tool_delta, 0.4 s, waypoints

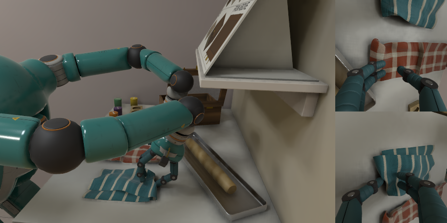R -39 420 540, -41 91 5, -90 -42 11, 29, tips 0 -25 145, 12 20 147, -12 21 146. L -30 400 704, -33 94 2, -94 -33 10, 24, tips 0 22 145, 12 -20 147, -12 -19 147. Base. Camera 1269, 1 37 93, 100 -2 0

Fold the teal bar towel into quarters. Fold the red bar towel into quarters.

R500497478514499500528t500488500i500517500m500516500 L501531489517500500529t500514500i500486499m500485499 B500500500
